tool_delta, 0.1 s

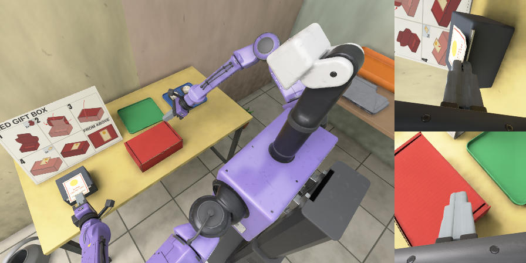R -119 797 673, -70 71 -9, -13 0 99, 0. L -428 848 295, -60 31 74, 19 95 -24, 0. Base. Camera 940, 3 80 60, 100 -4 0

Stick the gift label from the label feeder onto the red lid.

R500499498500500500500 L507471475500500500499
